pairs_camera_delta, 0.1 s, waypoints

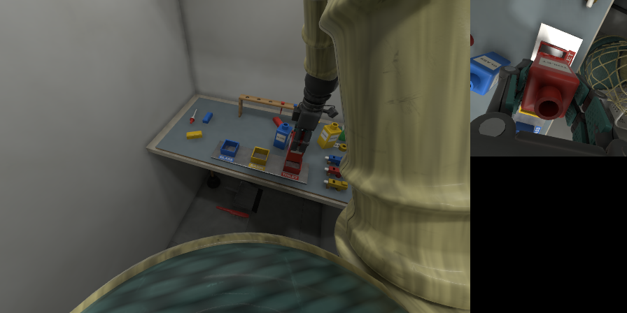R 232 -56 661, 0 65 76, -28 73 -63, 55. Camera 642, 0 -65 -76

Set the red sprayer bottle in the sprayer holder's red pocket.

position x=+7 y=+14 z=+9 rotation rx=-0.2 ry=+2.3 rz=+2.0 grip=-10
